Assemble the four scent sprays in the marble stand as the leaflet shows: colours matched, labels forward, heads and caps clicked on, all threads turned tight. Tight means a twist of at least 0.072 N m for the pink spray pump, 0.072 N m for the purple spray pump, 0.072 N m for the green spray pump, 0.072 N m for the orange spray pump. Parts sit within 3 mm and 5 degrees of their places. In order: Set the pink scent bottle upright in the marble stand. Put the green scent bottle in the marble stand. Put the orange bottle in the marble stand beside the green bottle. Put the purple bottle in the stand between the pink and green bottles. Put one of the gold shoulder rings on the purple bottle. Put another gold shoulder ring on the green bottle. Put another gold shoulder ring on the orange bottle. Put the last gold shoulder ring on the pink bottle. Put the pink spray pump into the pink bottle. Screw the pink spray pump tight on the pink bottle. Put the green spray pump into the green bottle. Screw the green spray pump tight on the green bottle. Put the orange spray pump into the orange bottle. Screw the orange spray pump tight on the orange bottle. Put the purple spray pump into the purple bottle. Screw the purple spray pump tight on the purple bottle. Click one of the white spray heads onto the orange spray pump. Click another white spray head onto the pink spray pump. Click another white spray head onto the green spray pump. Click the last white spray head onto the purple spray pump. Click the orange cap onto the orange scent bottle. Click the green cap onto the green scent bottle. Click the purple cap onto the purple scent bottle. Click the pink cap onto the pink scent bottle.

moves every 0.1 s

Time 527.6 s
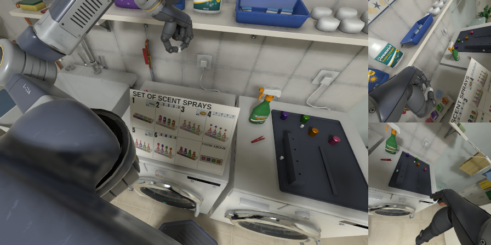C552 R620605239500600500564500577096t515488623i521606624m504606625r487607622l472604602e588609167 L502562369500600500424500435002t518466606i518443608m507455562r490457556l478459551e418550328 E539552

hold
hold
hold
hold
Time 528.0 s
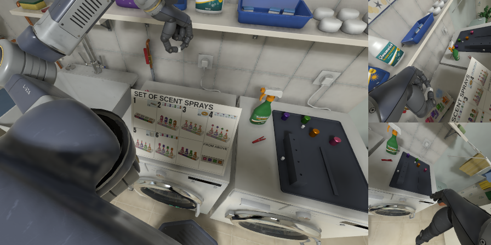C552 R620605239500600500564500577096t515488623i521606624m504606625r487607622l472604602e589609167 L502562369500600500424500435002t518466606i518443608m507455562r490457556l478459551e419550328 E539552

L496506504
L490513510500499500500
L484521517500497500500
L480527522500497500500
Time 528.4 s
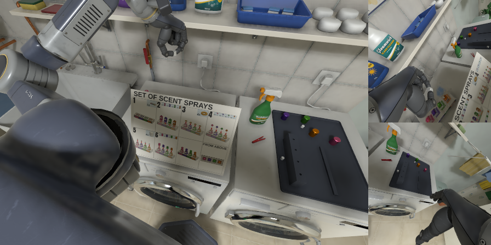C552 R620605239500600500564500577096t515488623i521606624m504606625r487607622l472604602e589609167 L497569375500600500425500433002t518466606i518443608m507455562r490457556l478459551e417555327 E539552

L477532526500497500500e492522492
L476535529501497500500t500492496e495522493
L475537530501496500500e496524493
L474538530500496500500e498522494
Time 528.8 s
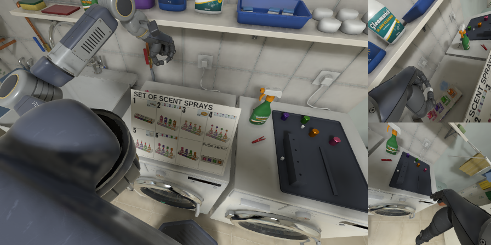C552 R620605239500600500564500577096t515488623i521606624m504606625r487607622l472604602e589609167 L487586388500600500429500430002t518466606i518443608m507455562r490457556l478459551e415565324 E539552

L473538529500497500500e499521495
L473537529501497500500e501519497
L473538528501496500500
L474538528501496500500
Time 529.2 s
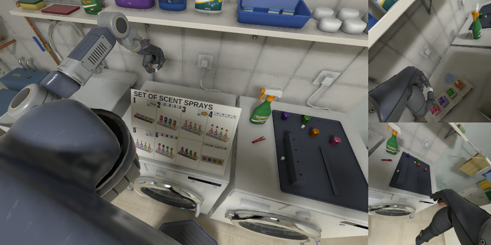C552 R620605239500600500564500577096t515488623i521606624m504606625r487607622l472604602e589609167 L475602401500600500433500426002t518466606i518443608m507455562r490457556l478459551e415574322 E539552

L473538527501497500500
L473538526501497500500e507514503
L473539525501497500500e508513504
L474539524501497501500e510512506
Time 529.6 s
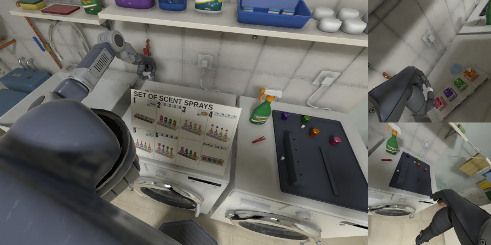C552 R620605239500600500564500577096t515488623i521606624m504606625r487607622l472604602e589609167 L464620413500600500436500423002t518466606i518443608m507455562r490457556l478459551e418581323 E539552

L477539521e512512507
L480536517501498500500e512512507
L486531512e510511505
L492525507
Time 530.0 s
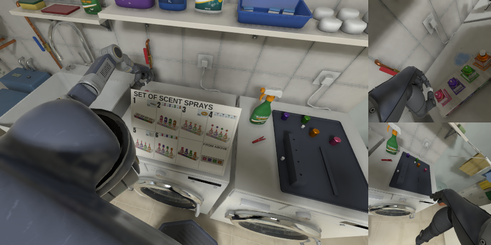C552 R620604239500600500564500577096t515488623i521606624m504606625r487607622l472604602e589609166 L456635420500600500438500422002t518466606i518443608m507455562r490457556l478459551e423586326 E539552

L496516503
L499508500500499500500
L500503499
hold
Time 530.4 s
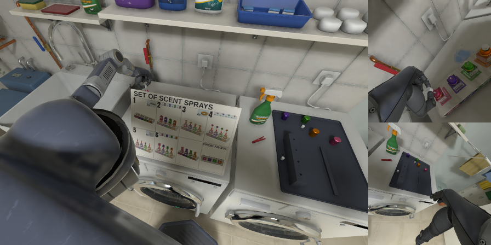C552 R620604239500600500564500577096t515488623i521606624m504606625r487607622l472604602e589609166 L455639421500600500438500421002t518466606i518443608m507455562r490457556l478459551e425588326 E539552

hold
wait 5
L499502499
L499506499
L499507499
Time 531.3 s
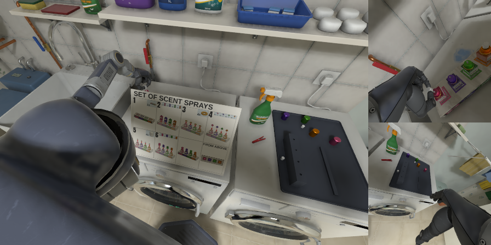C552 R620604239500600500564500577096t515488623i521606624m504606625r487607622l472604602e589609166 L455641421500600500438500421002t518466606i518443608m507455562r490457556l478459551e425588326 E539552

L500505499
L500504499
L500505499
L500505499
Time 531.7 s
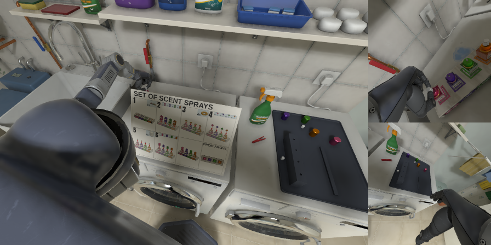C552 R620604239500600500564500577096t515488623i521606624m504606625r487607622l472604602e589609166 L455644421500600500438500421002t518466606i518443608m507455562r490457556l478459551e426590326 E539552

L500504499
L500504499
L500504499
hold
hold
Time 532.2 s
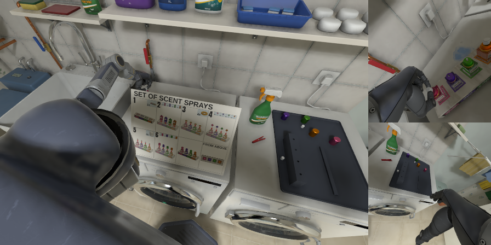C552 R620605239500600500564500577096t515488623i521606624m504606625r487607622l472604602e589609167 L455644422500600500438501421002t518466606i518443608m507455562r490457556l478459551e427590327 E539552

L500504499t501488495i503514491m500500501
Lt501486494i503515490
L499505498t501486493
L499507498i503515489
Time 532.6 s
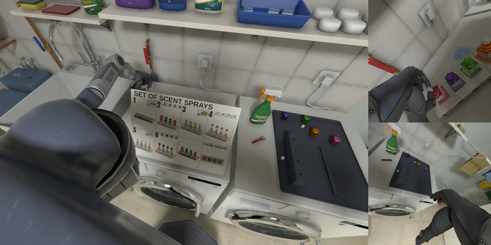C552 R620605239500600500564500577096t515488623i521606624m504606625r487607622l472604602e589609167 L455644422500600501438501421002t518466606i519443608m506455563r490457556l478459551e427590327 E539552

L500507498
L500507498m500500499
L500508499
L500509499
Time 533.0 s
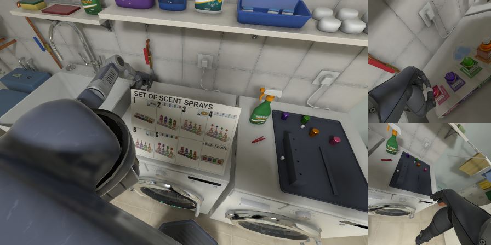C551 R620605239500600500564500577096t515488623i521606624m504606625r487607622l472604602e589609167 L455645422500600501438501421002t517466606i519443607m507455563r490457556l478459551e427591327 E539552

hold
hold
hold
L499502498t500493497i501508495
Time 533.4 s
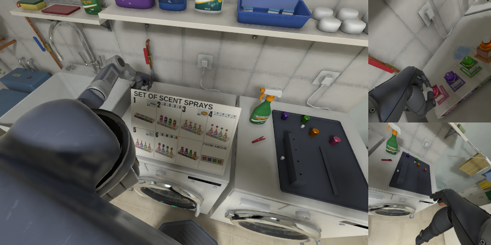C552 R620605239500600500564500577096t515488623i521606624m504606625r487607622l472604602e589609167 L455646422500600501438501421002t517466606i519443607m507455562r490457556l478459551e427591327 E539552

L499500498t500500499i500501500
L499499499t500502500i500499500
L499498499t500504501i500497500
L500493498t500504501i500496500
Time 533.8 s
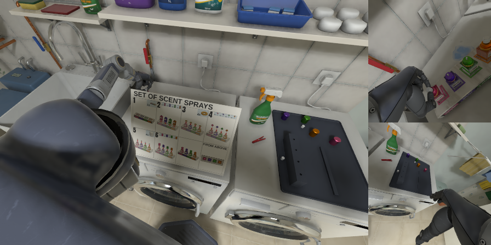C552 R620604239500600500564500577096t515488623i521606624m504606625r487607622l472604602e589609166 L455645421500600500438500421006t517469606i519441607m507455562r490457556l478459551e427591326 E539552

L500486498t500506500i499492500m500501503r500501502l500501501
L501477497t500503500m500501506r500500504l500502505e492489499
L504470495m500500507r500501504l500501504
L508462491500498500500m500500506r500503504l500501503
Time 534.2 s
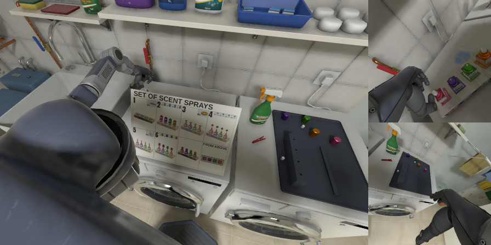C552 R620604239500600500564500577096t515488623i521606624m504606625r487607622l472604602e589609166 L456635420500600500439500421013t517473607i518434607m507456569r490458560l478460555e424587326 E539552

L512456486500497500500m500500505r500502504l501500502
L515454482500497500500m500501504r500501505e486483493
L517456481500497500500l501500502e487480495
L518457480500497500500m500500502l500500502
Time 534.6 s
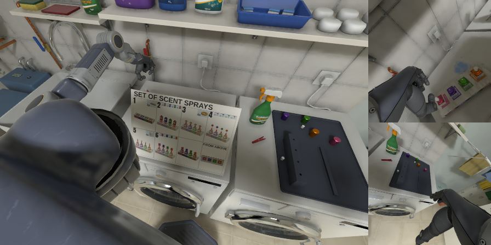C552 R620605239500600500564500577096t515488623i521606624m504606625r487607622l472604602e589609167 L463616413500600501443500418013t517473607i518434607m507457573r490460565l479461557e418580323 E539552

L519458478499496500500
L519458477499495500500l500500502
L519460475500495500500e493480498
L519461473500494499500e493480497
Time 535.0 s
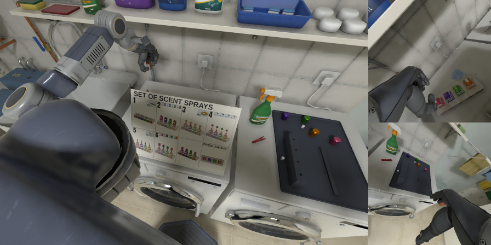C552 R620605239500600500564500577096t515488623i521606624m504606625r487607622l472604602e589609166 L471598403499600501449500414013t517473607i518434607m507456574r490460566l479461559e414572321 E539552

L518462471500493499500e495478499
L518463469500493500500e496478499
L518464468499493500500e498476500
Re499500500 L518464468499492499500e499474501
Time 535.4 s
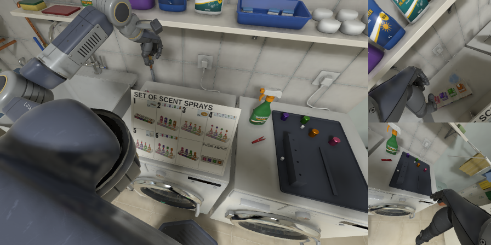C552 R620606239500600500564500577096t515488623i521606624m504606625r487607622l472604602e588610167 L479583390500600501459500409013t517473607i518434607m507456574r490460566l479461559e412564320 E539552

L517466467499491500500e501472502
L517466465499491500500e502472502
L517466466500491500500e505470503
L515471469500492500500e506473503
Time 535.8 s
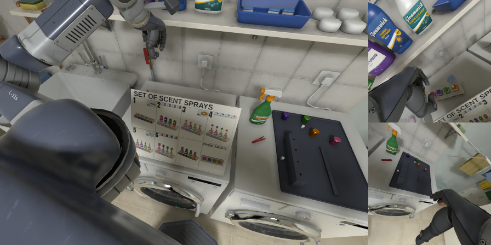C552 R620605239500600500564500577096t515488623i521606624m504606625r487607622l472604602e589609167 L486567375500600501472501404013t517473607i518434607m507456574r490460566l479461559e412550321 E539552

L513476473499493500500
L509481479499495500500e508487507
L506486485500496499500e509498510
L503493492e506503508
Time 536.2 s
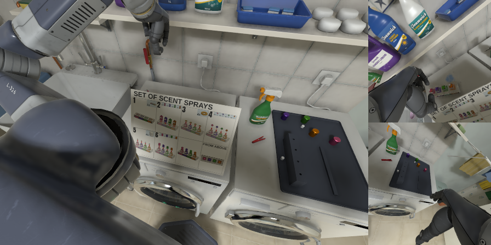C552 R620605239500600500564500577096t515488623i521606624m504606625r487607622l472604602e589609167 L490560367500600501480501402013t517473607i518434607m507456574r490460566l479461559e416544324 E539552

hold
hold
hold
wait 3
L499500498
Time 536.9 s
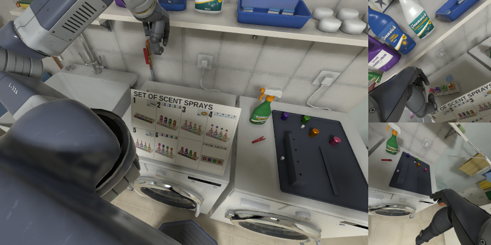C552 R620605239500600500564500577096t515488623i521606624m504606625r487607622l472604602e589609167 L490560367500600501480501402013t517473607i518434607m507456574r490460566l479461559e416545324 E539552

hold
hold
hold
Le504505505
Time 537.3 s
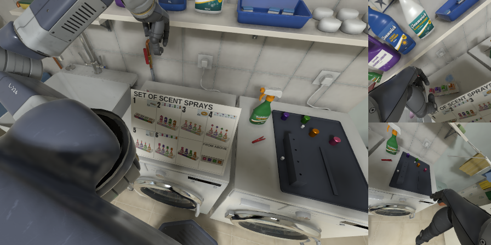C552 R620605239500600500564500577096t515488623i521606624m504606625r487607622l472604602e589609167 L490560367500600501480501402013t517473607i518434607m507456574r490460566l479461559e416545324 E539552

Le508515512
Le511521516
Le513521516
hold
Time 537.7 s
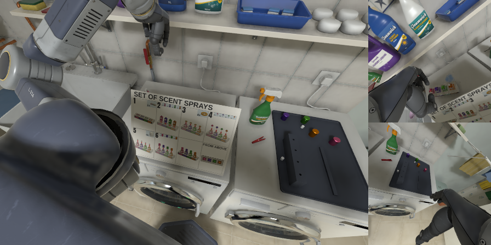C552 R620605239500600500564500577096t515488623i521606624m504606625r487607622l472604602e589609167 L490561367501600501479501402013t517473607i518434607m507456574r490460566l479461559e420553330 E539552

hold
hold
hold
hold
hold
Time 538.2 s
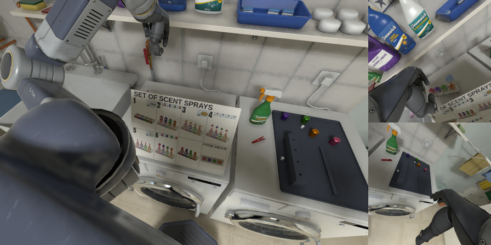C552 R620605239500600500564500577096t515488623i521606624m504606625r487607622l472604602e589609167 L490561367500600501480501402013t517473607i518434607m507456574r490460566l479461559e421554330 E539552

B504493492
B511481478
L504499498500500501500 B518468463
B523458452
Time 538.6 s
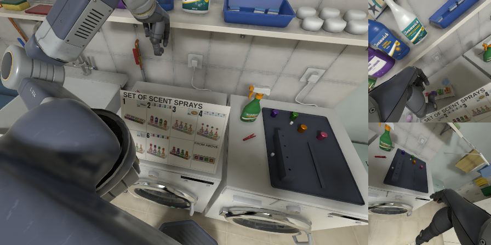C552 R622604238501600500564500577096t515488623i521606624m504606625r487607622l472604602e592609166 L491561367501600500480500402013t517473607i518434607m507456574r490460566l479461559e424553330 E539552

B525453446
B525454447
B522460454
B516471466
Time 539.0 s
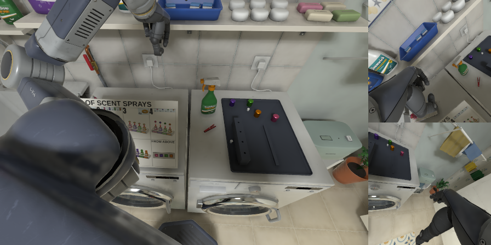C552 R619606239499600500564501577096t515488623i521606624m504606625r487607622l472604602e586609167 L490560367499600500479500402013t517473607i518434607m507456574r490460566l479461559e418553330 E539552

B508485482
B505493490
B511489484
B522478469
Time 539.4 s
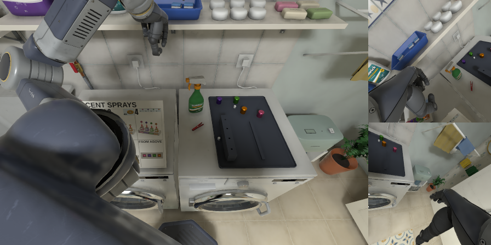C552 R621604239501600500564499577096t515488623i521606624m504606625r487607622l472604602e591609167 L490561367501600500480501402013t517473607i518434607m507456574r490460566l479461559e423554330 E539552

B532468455
B537462447
B537460446
B533464452
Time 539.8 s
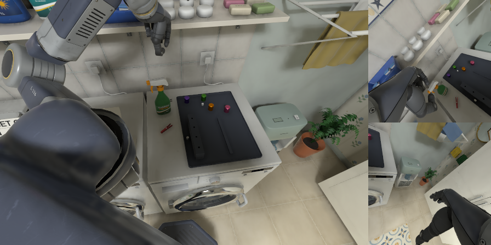C552 R620606238499600500564501577096t515488623i521606624m504606625r487607622l472604602e587609166 L491561366499600500479500402013t517473607i518434607m507456574r490460566l479461559e419553330 E539552

B526473462
B515484477
B507494489
B510494487
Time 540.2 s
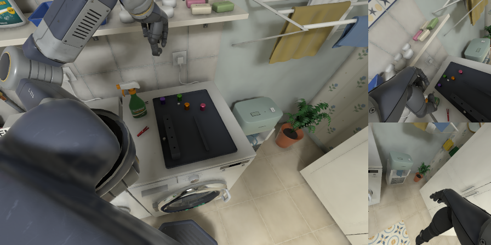C552 R619605238500600500564500577096t515488623i521606624m504606625r487607622l472604602e586609167 L489560367499600501480500402013t517473607i518434607m507456574r490460566l479461559e418554330 E539552

B522487474
B535479459
B544474449
B547471446
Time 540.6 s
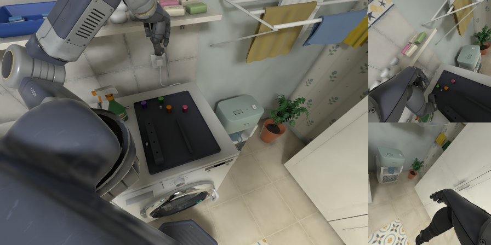C552 R622605239500600500564500577096t515488623i521606624m504606625r487607622l472604602e591609167 L491561367500600500479500402013t517473607i518434607m507456574r490460566l479461559e423553331 E539552

B543473449
B535478458
B524486471
B510494487
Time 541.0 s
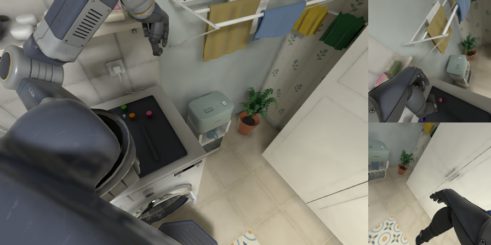C552 R619606238499600500564500577096t515488623i521606624m504606625r487607622l472604602e585609166 L489560366499600500480500402013t517473607i518434607m507456574r490460566l479461559e418553329 E539552

hold
hold
hold
hold
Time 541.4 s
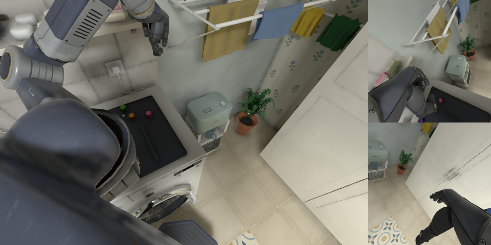C552 R621605239500600500564500577096t515488623i521606624m504606625r487607622l472604602e590609167 L490560367500600501480501402013t517473607i518434607m507456574r490460566l479461559e422554331 E539552

hold
hold
hold
hold
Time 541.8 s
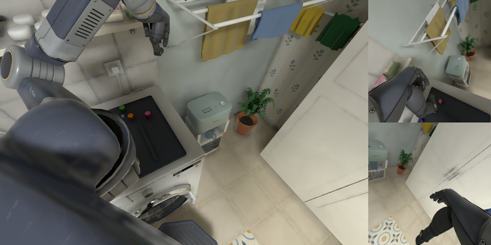C552 R620605239500600500564500577096t515488623i521606624m504606625r487607622l472604602e588609167 L490561367500600500480500402013t517473607i518434607m507456574r490460566l479461559e420554330 E539552

hold
L495506504500496500500e495497495
L491514509500492500500e489494488
L486520513500488500500e485490483
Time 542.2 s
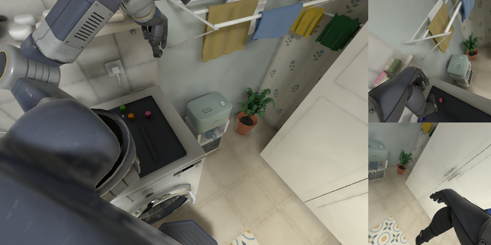C552 R620605239500600500564500577096t515488623i521606624m504606625r487607622l472604602e588609167 L488564369499600500485500401013t517473607i518434607m507456574r490460566l479461559e418552328 E539552

L481525517500485500500e486494484
L476531520501481500500e491504490
L473535522501478499500e494512494
L473537523500478499500
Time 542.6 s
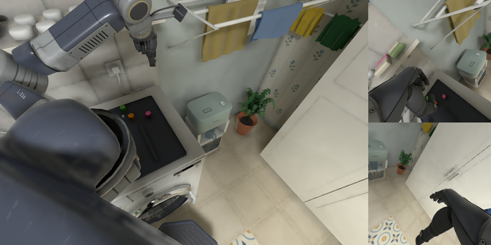C552 R620605239500600500564500577096t515488623i521606624m504606625r487607622l472604602e589609167 L479577378500600500513500401013t517473607i518434607m507456574r490460566l479461559e414553323 E539552

L473538522500477500500
L473537520501477501500
L472537519501477501500
L472537518501477500500e502514502
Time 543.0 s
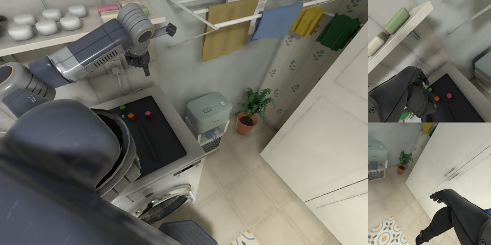C552 R620605239500600500564500577096t515488623i521606624m504606625r487607622l472604602e589609167 L467594388500600500546500411013t517473607i518434607m507456574r490460566l479461559e414561323 E539552

L473537517501476500500e504513504
L473537515500476500500e507517506
L473537513500477500500e507519505
L473537511501477501500e507517505
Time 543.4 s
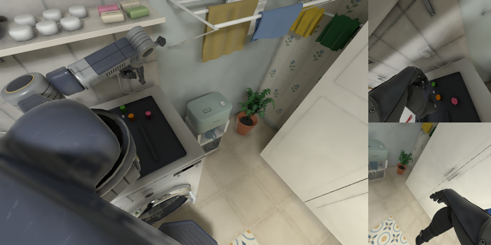C552 R620605239500600500564500577096t515488623i521606624m504606625r487607622l472604602e588610167 L455611395500600500574500433013t517473607i518434607m507456574r490460566l479461559e416568325 E539552

L473536508501476501500e508517505
L473535504500476500500e508517504
L474535501500477500500
L474534497500477500500
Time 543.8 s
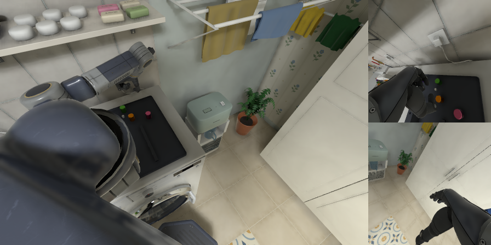C552 R620605239500600500564500577096t515488623i521606624m504606625r487607622l472604602e588610167 L443627398500600500593500464013t517473607i518434607m507456574r490460566l479461559e419576326 E539552

L474534494500477500500
L474535492501477500500e507517501
L474536492501477501500
L476536492500478500500
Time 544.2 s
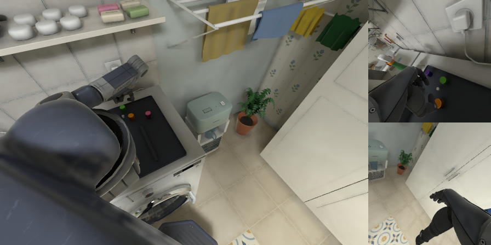C552 R620605239500600500564500577096t515488623i521606624m504606625r487607622l472604602e589609167 L432643396500600500600500499013t517473607i518434607m507456574r490460566l479461559e422584326 E539552

L479534492500480500500
L483530494500485500500
L488524496500490500500
L494516497501494501500
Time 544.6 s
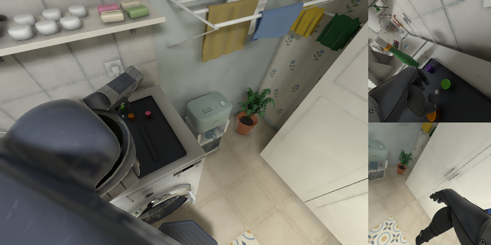C552 R620605239500600500564500577096t515488623i521606624m504606625r487607622l472604602e589609166 L424656393500600500597500522013t517473607i518434607m507456574r490460566l479461559e427590326 E539552

L498509498e503501502
L499504498500499500500
hold
hold
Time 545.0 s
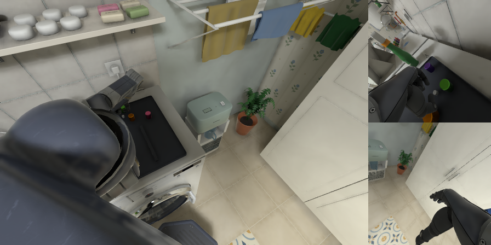C552 R620605239500600500564500577096t515488623i521606624m504606625r487607622l472604602e589609167 L423659393500600500597500525013t517473607i518434607m507456574r490460566l479461559e428591327 E539552

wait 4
L501499499
hold
hold
hold
L500503499
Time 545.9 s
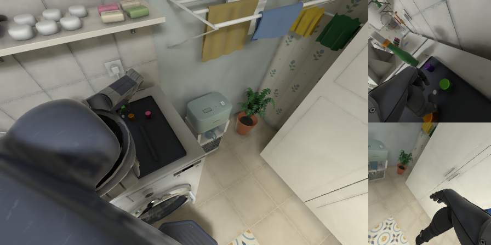C552 R620605239500600500564500577096t515488623i521606624m504606625r487607622l472604602e589609167 L424659393500600500597500525013t517473607i518434607m507456574r490460566l479461559e428591327 E539552

L500508498
L500512498
L500514499
L500514499
